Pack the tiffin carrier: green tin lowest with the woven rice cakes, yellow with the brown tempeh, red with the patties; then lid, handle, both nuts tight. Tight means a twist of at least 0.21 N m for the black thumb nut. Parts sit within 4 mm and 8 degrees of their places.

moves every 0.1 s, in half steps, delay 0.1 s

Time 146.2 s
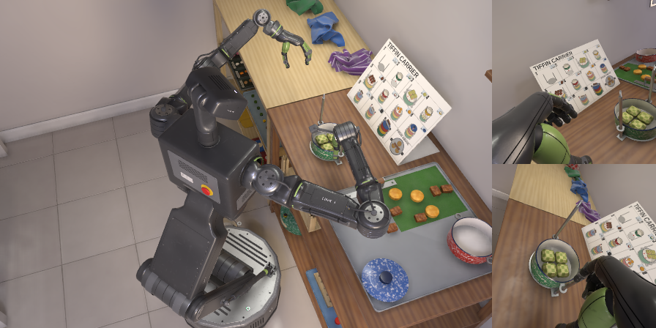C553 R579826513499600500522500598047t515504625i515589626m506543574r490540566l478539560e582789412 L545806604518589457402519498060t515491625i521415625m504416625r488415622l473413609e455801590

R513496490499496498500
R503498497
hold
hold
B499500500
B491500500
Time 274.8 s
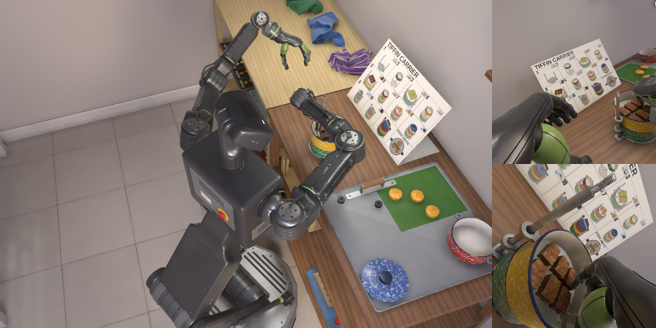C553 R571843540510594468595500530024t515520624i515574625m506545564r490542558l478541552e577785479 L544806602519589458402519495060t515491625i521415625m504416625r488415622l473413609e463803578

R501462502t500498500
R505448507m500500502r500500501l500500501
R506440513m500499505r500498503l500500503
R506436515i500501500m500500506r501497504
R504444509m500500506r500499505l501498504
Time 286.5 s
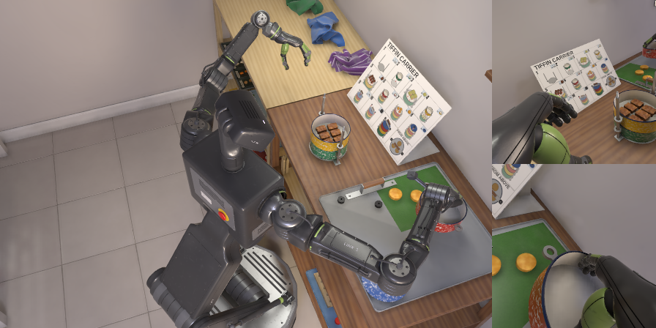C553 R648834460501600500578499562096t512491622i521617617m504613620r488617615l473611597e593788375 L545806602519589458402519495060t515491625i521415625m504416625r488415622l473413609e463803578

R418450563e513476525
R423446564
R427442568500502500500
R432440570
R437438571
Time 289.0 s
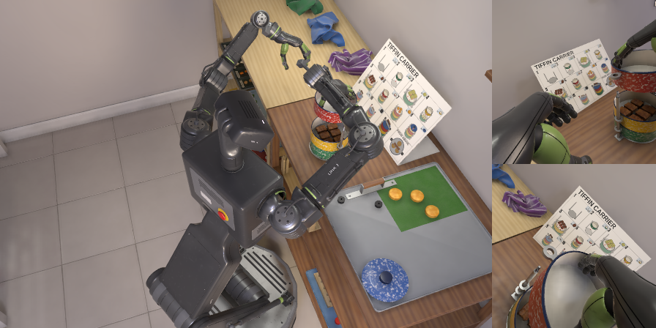C553 R571809552500600502583499556096t512491622i521617617m504613620r488617615l473611597e583761465 L545806602519589458402519495060t515491625i521415625m504416625r488415622l473413609e463803578

R498534496
R498516496
hold
hold
hold
hold
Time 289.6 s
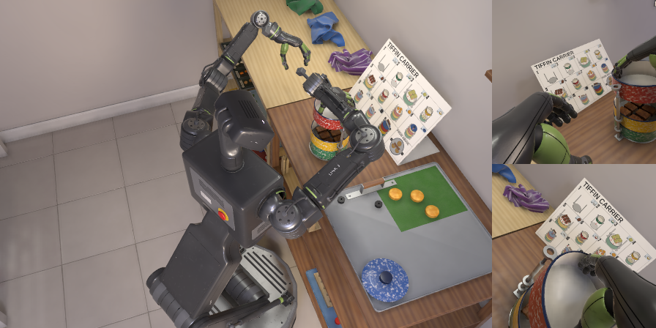C553 R571816551500600502583499556096t512491622i521617617m504613620r488617615l473611597e584764465 L544806602519589458402519495060t515491625i521415625m504416625r488415622l473413609e463803578

hold
hold
R500496496
R502496495
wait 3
R498498494499496498500
R498502494499494498500
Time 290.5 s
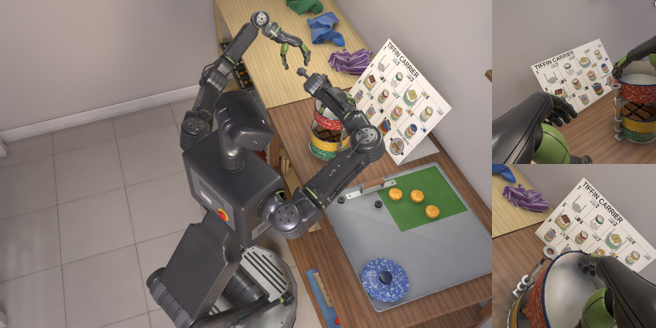C553 R571816551500600503583499556096t512491622i521617617m504613620r488617615l473611597e584764465 L544806602519589458402519495060t515491625i521415625m504416625r488415622l473413609e463803578

R498512494501496497500
R498522496
R500524496500498500500
R500520496
R501508497
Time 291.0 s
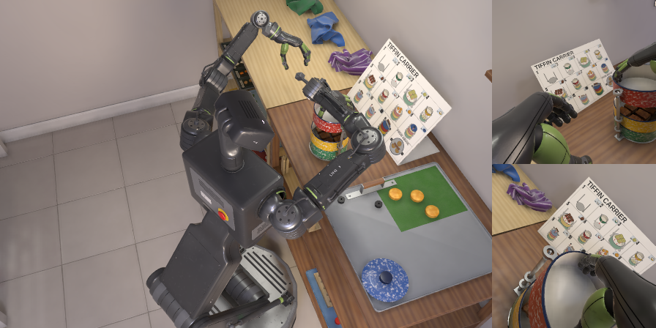C553 R571821551501600502580498559096t512491622i521617617m504613620r488617615l473611597e586767465 L544806602519589458402519495060t515491625i521415625m504416625r488415622l473413609e463803578

hold
R498496496
hold
hold
hold
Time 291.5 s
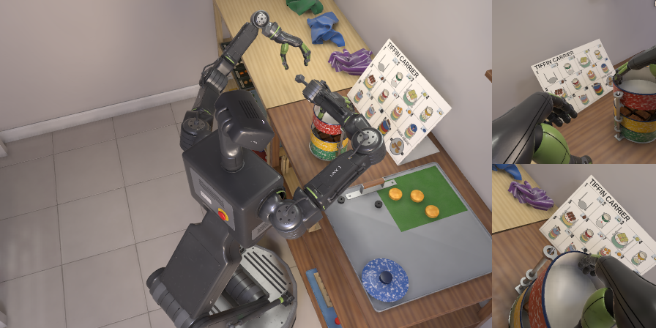C553 R570822551501600502580498559096t512491622i521617617m504613620r488617615l473611597e586767465 L544806602519589458402519495060t515491625i521415625m504416625r488415622l473413609e463803578

R501504497
R503510497
R501512497
R501510497
R499506498
hold
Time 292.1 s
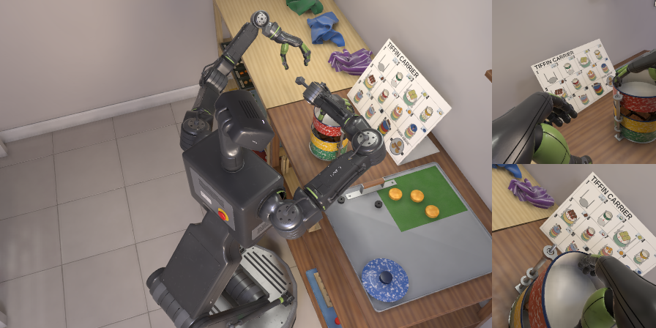C553 R571825551501600502580498559096t512491622i521617617m504613620r488617615l473611597e586769465 L544806602519589458402519495060t515491625i521415625m504416625r488415622l473413609e463803578

hold
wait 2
R500506496
R500518496
R500526496e499512507
R499524498e498508505
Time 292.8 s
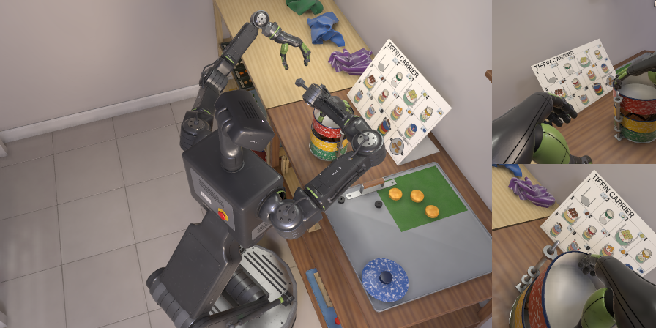C553 R571827551501600502580498559096t512491622i521617617m504613620r488617615l473611597e587770465 L544806602519589458402519495060t515491625i521415625m504416625r488415622l473413609e463803578

R498518496
R498514496
hold
hold
hold
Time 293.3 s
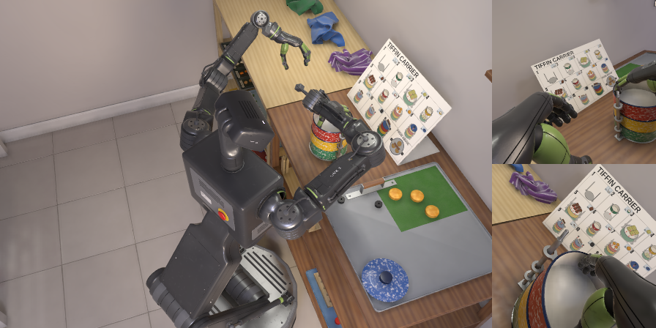C553 R571833551501600502580498559096t512491622i521617617m504613620r488617615l473611597e587772466 L544806602519589458402519495060t515491625i521415625m504416625r488415622l473413609e463803578

R499498498t502486495i500500501m500503499l498505496
Rt503488497i498497503m499493501r499496502l499503498
Rt502493499i497494504m500454491r500463502l500484508
R500498496500502500500t503496501i495494504m501435468r501430478l503449505
Rt502500501i496492504m502446456r502433457l506431478
R498498496500500500500t502501501m502476469r503464451l505448455
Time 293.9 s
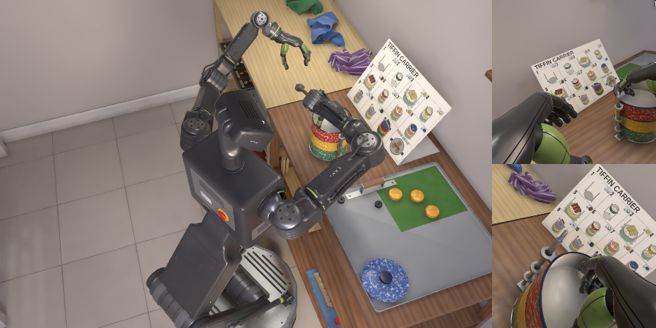C553 R571833551501600502581498559081t513488622i517612621m505556601r486560607l473575607e586772466 L544806602519589458402519495060t515491625i521415625m504416625r488415622l473413609e463803578

Rt502500500m501495487r502491471l504479462
Rm500498493l501498480
Rm500499495
Rr500500498l500501497
Rm500500499
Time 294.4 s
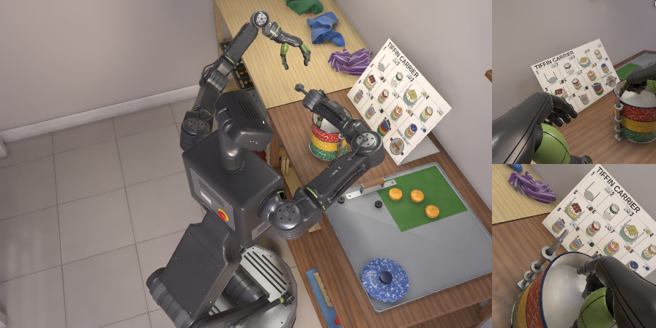C553 R571833551501600502581498559071t515489623i516606624m506543575r490540567l478539560e586772466 L544806602519589458402519495060t515491625i521415625m504416625r488415622l473413609e463803578

Rt501499500
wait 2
Rt501499499
hold
Rt500498499
R498496496t500507503i500492502
R498484496t499518502i499483502
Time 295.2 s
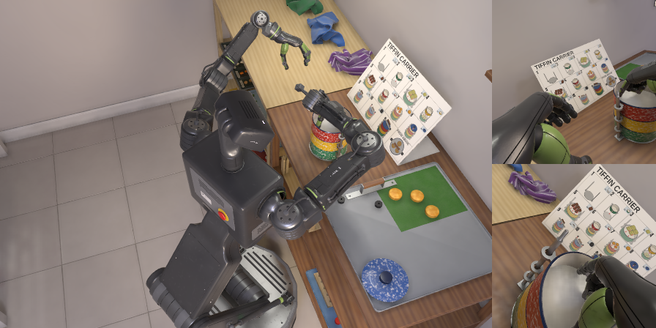C553 R571833551501600502581498559070t516489623i516604624m506543574r490540566l478539560e586772466 L544806602519589458402519495060t515491625i521415625m504416625r488415622l473413609e463803578

R500466496i499484501
R505442491t500511500i500488500
R509424481500498500500t500504500i500501500
R526440454497492497500t500507500i501491500m500500499l501500499e521468452
R544468425496486495500t500503500i500497500m501500500e538476425
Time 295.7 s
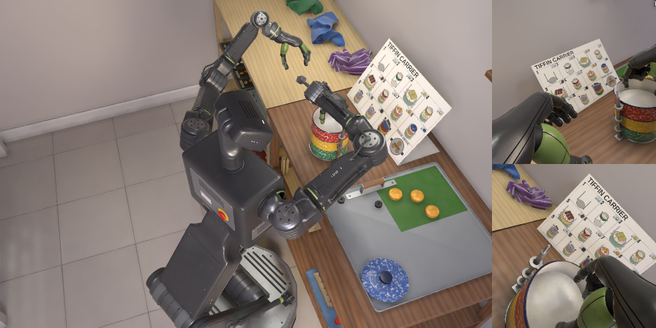C553 R572820548502600502580497560044t515507625i515589626m506543574r490540566l478539560e587767463 L544806602519589458402519495060t515491625i521415625m504416625r488415622l473413609e463803578

R557490410494484496500m501500500
R561502409494484496500t500507499i500494499m500500499
R562520417493484494500t501518498i502482498m500500497r500500497l500500498
R564534425493482494500t500502500i500497500m499500500r500501500l500499500e533522414
R567546432493482494500t499493500i499507500r500500501l500500501e526526419
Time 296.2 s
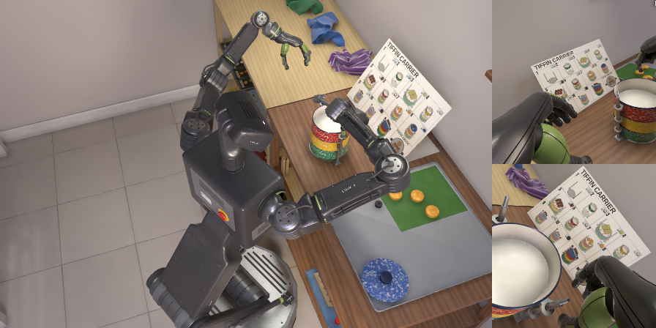C553 R589821526507600498570497571022t516521624i516572624m507544572r490540564l479539558e598766440 L545806602519589458402519495060t515491625i521415625m504416625r488415622l473413609e463803578

R568552436494484496500
R568554436494486496500t500494500m500500501r500500501
R568552436493484494500i500502500
R571546437493484494500
R573542436496484495500e500524430
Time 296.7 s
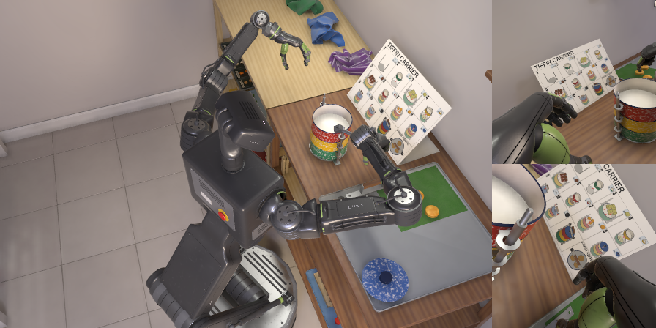C553 R608835509513599493558498582038t515510624i515583625m506543574r490540566l479539560e604775418 L545806602519589458402519495060t515491625i521415625m504416625r488415622l473413609e463803578

R576536435496484495500
R576532433495484493500
R567532439496486495500
R557536450496490495500
R535534470497494497500
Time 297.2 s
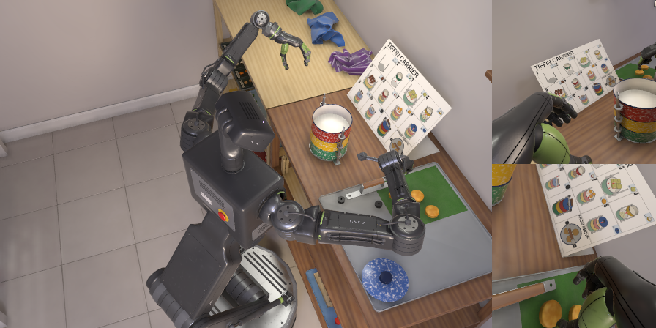C553 R628845493519598491546499589039t515510624i515583625m506543574r490540566l479539560e603782400 L545806602519589458402519495060t515491625i521415625m504416625r488415622l473413609e463803578

R512530488
R501516497
hold
hold
hold
hold
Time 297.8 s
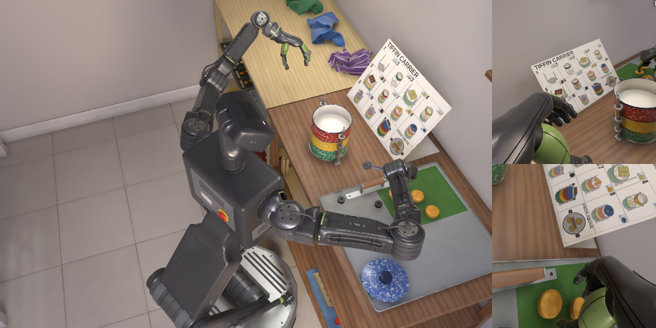C553 R631850490520597490544500590039t515510624i515583625m506543574r490540566l479539560e603785398 L545806602519589458402519495060t515491625i521415625m504416625r488415622l473413609e463803578

R498498501
hold
hold
hold
R495508498
R491520495t500501500i500499500e501502502
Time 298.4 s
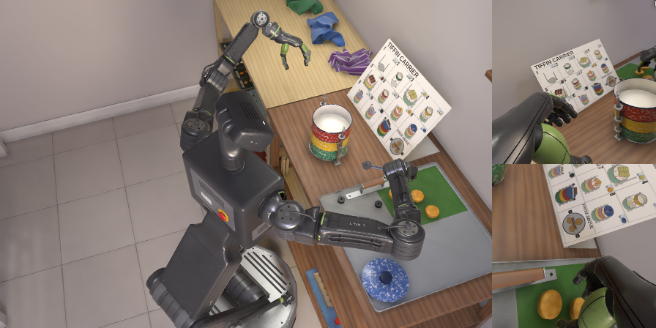C553 R631850490520597490544500590039t515510624i515583625m506543574r490540566l479539560e603785398 L545806602519589458402519495060t515491625i521415625m504416625r488415622l473413609e463803578

R492534492t500505500i500494500m500500499r500500499l500500499e502506504
R495540493t500503500i500497500m501500500r499500500l500500499
R497536497t500504500i500496500m500500499r500500499
R497526499t500503500i500496500m500500501r500500501l501500500
R497514499t500504500i500495500
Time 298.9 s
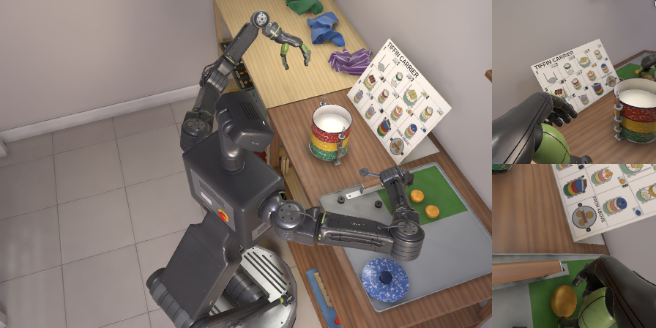C553 R630860490520597490544500590031t515515624i515578625m506543574r490540566l479539559e603788399 L545806602519589458402519495060t515491625i521415625m504416625r488415622l473413609e463803578

R499506498t500504500i500495500
Rt500504500i500496500
Rt500503500i500498500m500500499r500500499
Rt501507499i501494499m500500497r500500497l500500498
hold
Rt501508499i501492499m500500497r500500497l500500497
Rt500507499m500500497r500500497
R497500499m500500497r500500497l501500498
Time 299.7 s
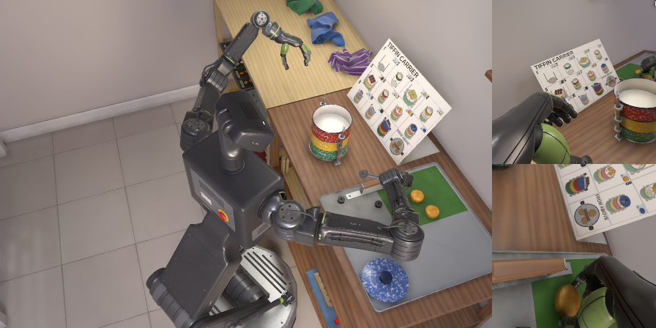C553 R630861490520597490544500590027t515517624i515574625m506543571r490540563l479539556e603788399 L545806602519589458402519495060t515491625i521415625m504416625r488415622l473413609e463803578

Rm500500497r500500497l501501498
hold
R499500498m500500497r500501498l500500498
hold
Rm500501498r500501498l500501498
R497492499
R496474500500498500500
R491448508502496499500t501507499m500500499r499501499
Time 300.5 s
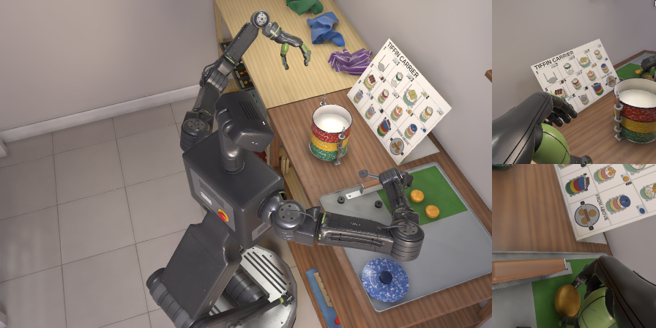C553 R630861489520597490544500590027t515518624i515574625m506544565r490541558l479541552e603788399 L545806602519589458402519495060t515491625i521415625m504416625r488415622l473413609e463803578

R478426520500494500500
R464412533500490500500e500460515
R455406541500488500500
R452408547500488500500
R449414553500486500500
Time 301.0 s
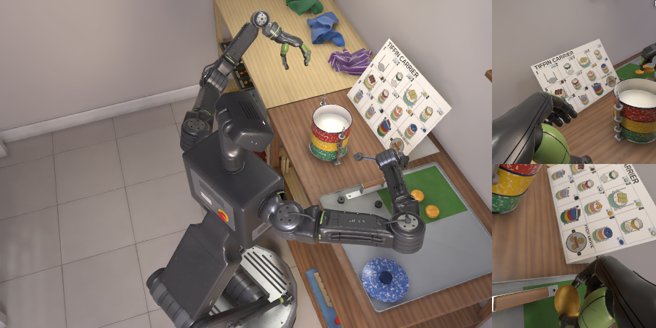C553 R621837499521597492536500593027t515518624i515574625m506544564r490542557l479541552e603779403 L544806602519589458402519495060t515491625i521415625m504416625r488415622l473413609e463803578

R445420560500486500500
R445428569500486500500e498456566
R442442577500486500500
R440454582500488500500
R439464585500488500500
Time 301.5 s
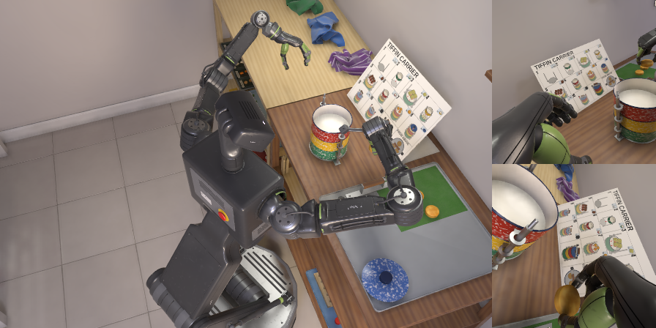C553 R607822516522597494524500597027t515518624i515574625m506544564r490542557l479541552e602770416 L545806602519589458402519495060t515491625i521415625m504416625r488415622l473413609e463803578

R438470588500486500500e483478592
R438478588502486499500e478480590
R435484587502488499500e473486590
R433494581503488501500e472498588
R433504572503488501500e471504580
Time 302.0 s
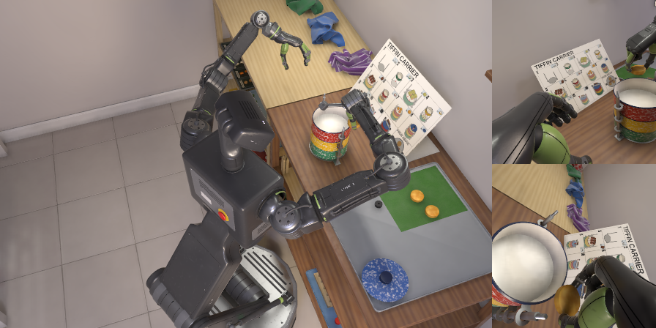C553 R589816540523597497513501599027t515518624i515574625m506544564r490542557l479541552e597764440 L544806602519589458402519495060t515491625i521415625m504416625r488415622l473413609e463803578

R448508555502490499500
R463506535502494499500
R479502518
R493500505500498500500
R499498498
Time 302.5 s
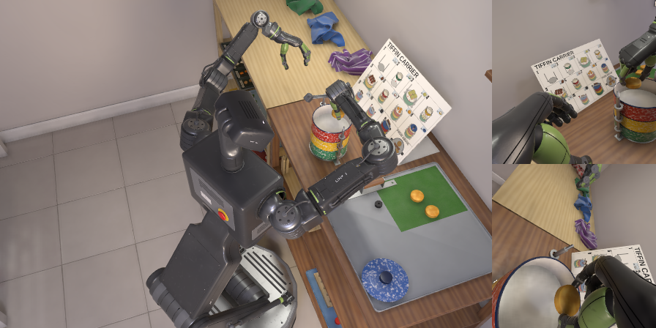C553 R578818552523597499507500600027t515518624i515574625m506544564r490542557l479541552e592765454 L544806602519589458402519495060t515491625i521415625m504416625r488415622l473413609e463803578

hold
hold
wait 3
R502496495
hold
hold
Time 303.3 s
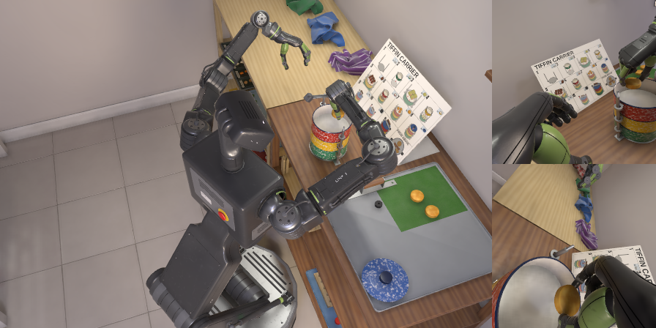C553 R578818552523597498506500600027t515518624i515574625m506544564r490542557l479541552e592765455 L544806602519589458402519495060t515491625i521415625m504416625r488415622l473413609e463803578

hold
R504508498
R506522499
R512538502
R514546503
R512544502
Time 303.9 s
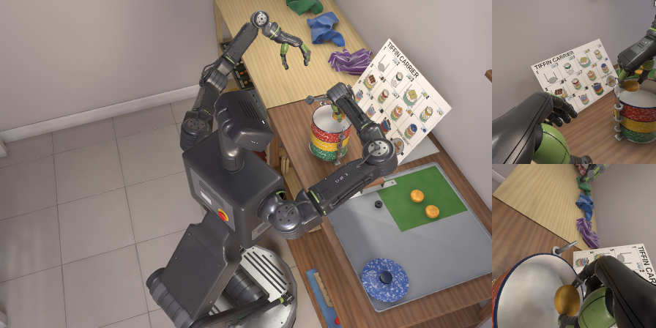C553 R580822552523597498506500600027t515518624i515574625m506544564r490542557l479541552e592768455 L544806602519589458402519495060t515491625i521415625m504416625r488415622l473413609e463803578

R507538501e502518506
R504526498e501512506
R501520497t500505500i500495500e500508504
R500512496t500502500i500498500
R498504496t500499500i500501500
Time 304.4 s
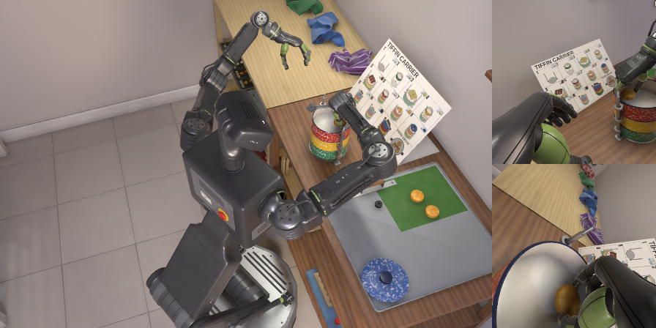C553 R582832553523597498506500600027t515518624i515574625m506544564r490542557l479541552e593772456 L544806602519589458402519495060t515491625i521415625m504416625r488415622l473413609e463803578

Rt500497500i500503500
Rt500497500i500503500
R501500497
Ri500502500m500500502r500500502l500499502
R499494498m500499506r500498503
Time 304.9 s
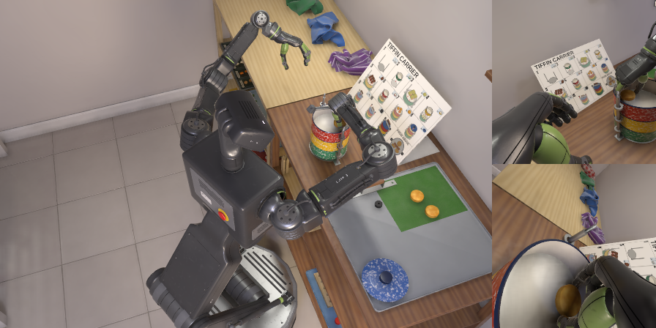C553 R582833553523597498506500600032t515514624i515578625m506544564r490542557l479541552e593773456 L544806602519589458402519495060t515491625i521415625m504416625r488415622l473413609e463803578

R498480496r500498504
R498464496m500500504r500499503l500500502
R493442494m500500503
R490428487501502502500t500496500i500504500m500500503r500500502l500500502
R513442464503510503500m500500503r500500502
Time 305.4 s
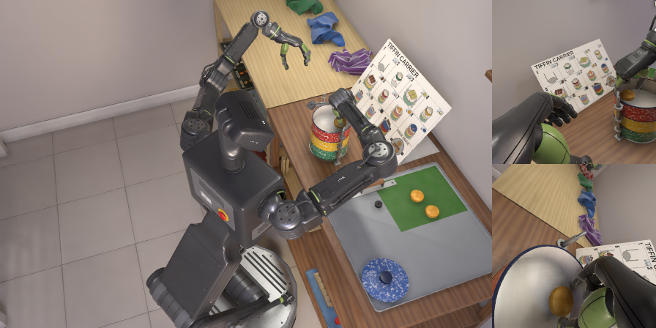C553 R581826553523597499506500600032t515514624i515579625m506543571r490540562l478540555e593770455 L544806602519589458402519495060t515491625i521415625m504416625r488415622l473413609e463803578

R545466442503520503500t500497500r500500502l500500502e518480446
R570492431502526506500r500500502e526496434
R577512426503528507500r500500502l500500502e527508432
R573530423503528507500l501500501e527518432
R567536423502528506500e525522431
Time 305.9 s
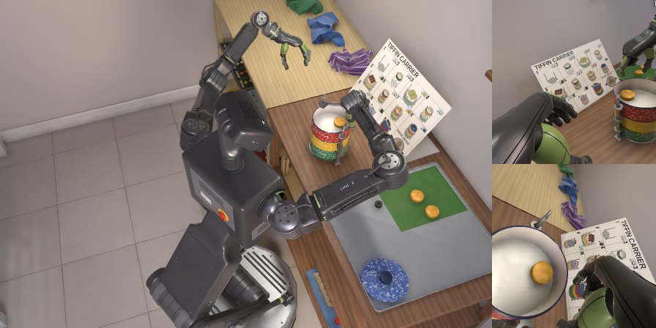C553 R594820539518598498524498597038t515510624i515583625m506543574r490540565l478540558e598766441 L545806602519589458402519495060t515491625i521415625m504416625r488415622l473413609e463803578

R560544422502528506500l501499501e521526432
R557550419502528506500e517528432
R556552417502528506500e513530434
R557550419502528506500e509530435
R563544423504528505500e505530437
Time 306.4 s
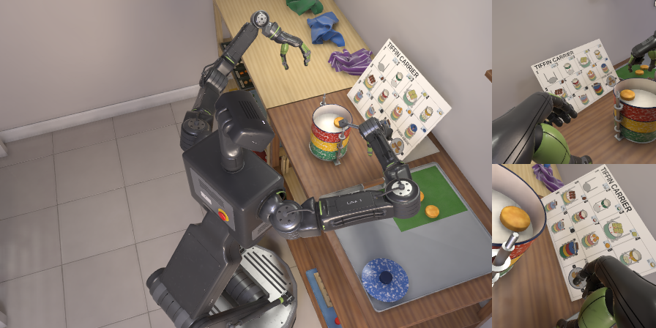C553 R610832518512599497548497587038t515510624i515583625m506543574r490540566l479539559e603773421 L544806602519589458402519495060t515491625i521415625m504416625r488415622l473413609e463803578

R568540425503528507500e502526443
R576532428503528507500
R583524434502528506500
R589516438504528505500
R590510442504528505500
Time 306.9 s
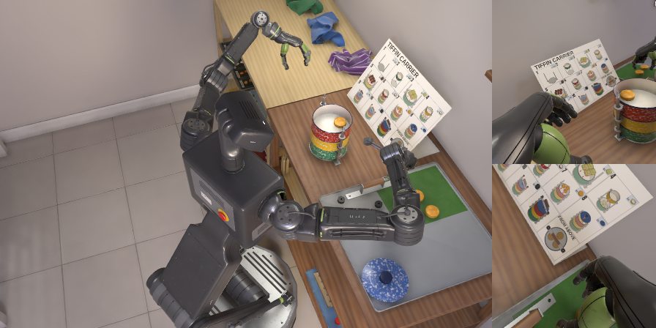C553 R630842499505600498570498572038t515510624i515583625m506543574r490540566l479539559e604781405 L545806602519589458402519495060t515491625i521415625m504416625r488415622l473413609e463803578

R583514449502524506500e498510486
R568520460502520504500e500504500
R540524476501514502500
R515524489
R503514497
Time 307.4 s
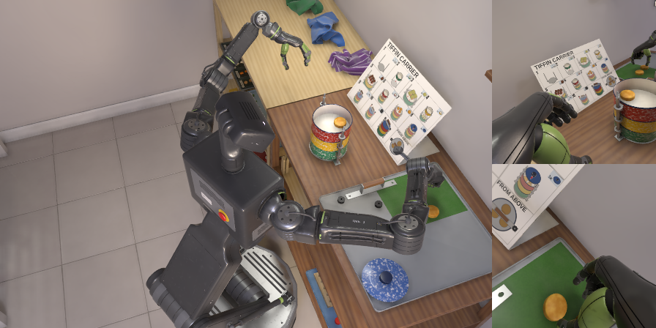C553 R650848487499600500583500556038t515510624i515583625m506543574r490540566l479539559e603784402 L545806602519589458402519495060t515491625i521415625m504416625r488415622l473413609e463803578

hold
R497498499
hold
hold
hold
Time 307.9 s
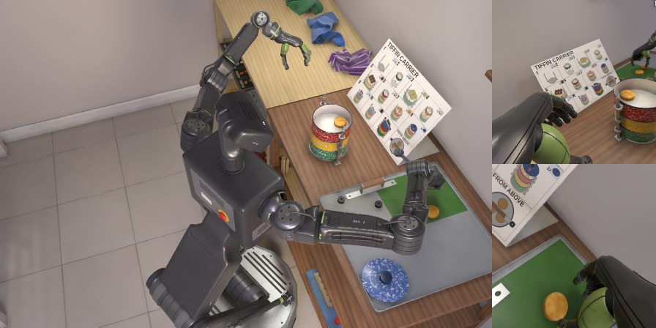C553 R650850487500600500583500556038t515510624i515583625m506543574r490540566l479539559e603784402 L545806602519589458402519495060t515491625i521415625m504416625r488415622l473413609e463803578

R498498501
R496498502
hold
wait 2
R497508499
R497520497i500499500
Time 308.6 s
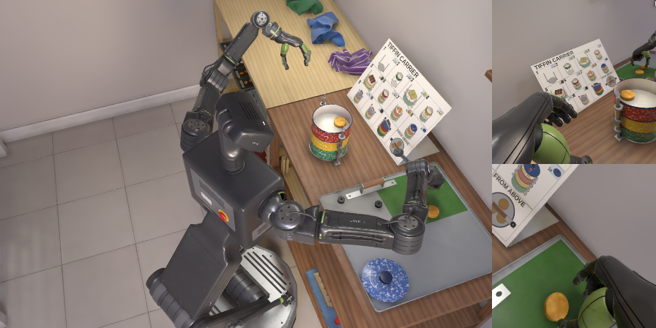C553 R650850487500600500583500556038t515510624i515583625m506543574r490540566l479539559e603784402 L545806602519589458402519495060t515491625i521415625m504416625r488415622l473413609e463803578

R497534497t500505500i500495500m500500499
R498540496t500503500i500498500m500500501
R498534496t500504500i500496500m500500499
R498524496t500503500i500495500m500500501
R497512499t500504500
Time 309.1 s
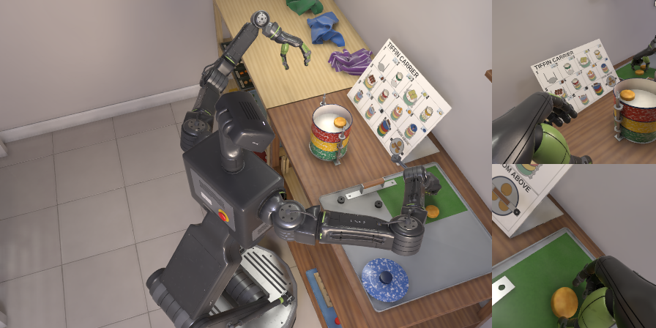C553 R650859487500600500583500556033t515513624i515580625m506543574r490540566l479539559e604788403 L545806602519589458402519495060t515491625i521415625m504416625r488415622l473413609e463803578

R497506499t500504500i500495500
R499502498t500499500i500498500
Rt500503500i500496500m500500499
Rt500507499i501493499m500500497r500500497l500500498
hold
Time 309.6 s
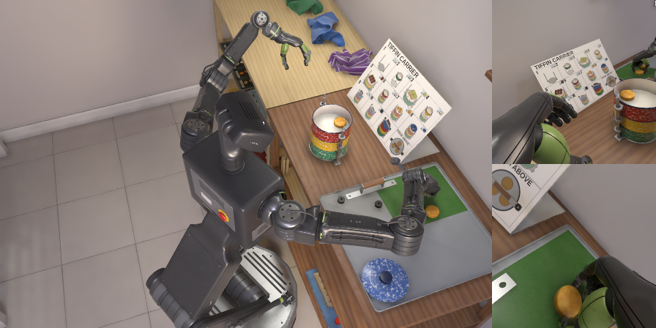C553 R650861487500600500583500556028t515516625i515575626m506543574r490540566l479539559e604789403 L545806602519589458402519495060t515491625i521415625m504416625r488415622l473413609e463803578

R497496499t500509499i501492499m500500497r500500497l501500497
R498482501m500500497r500500497
R494464502t501508499m500500497l501501498
R485440511m500500497r500500497l500500498
R474422520e498464505
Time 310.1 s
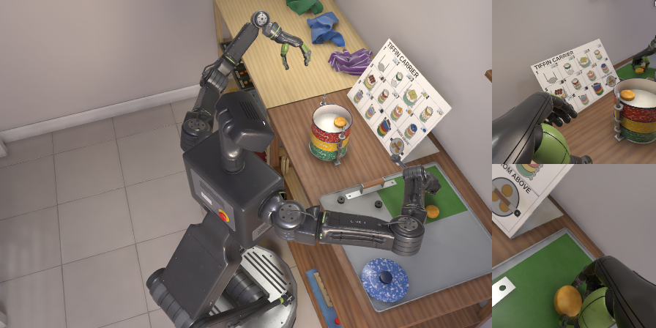C553 R649856487500600500583500556027t515517624i515574625m506543569r490540561l479540555e604788403 L545806602519589458402519495060t515491625i521415625m504416625r488415622l473413609e463803578

R464410528m500500497r500501498l500501498
R458406533
R455406537
R454408539m500501499r500501499l500501499
R449414544e497458534
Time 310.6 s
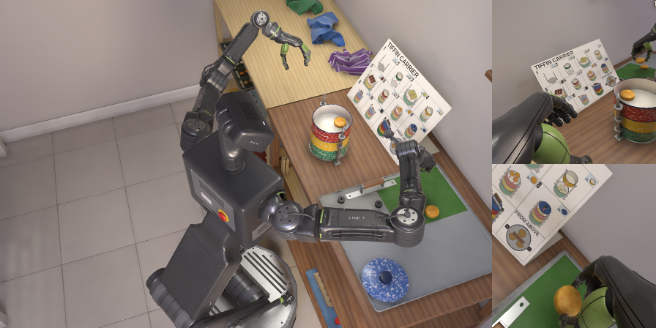C553 R638830497500600500583500556026t515517624i515574626m506544565r490541559l478541553e603777406 L545806602519589458402519495060t515491625i521415625m504416625r488415622l473413609e463803578

R443422549e496456541
R436432554r500501499e495460548
R429444559e492464553
R425456563e490466563
R421464564e488470568
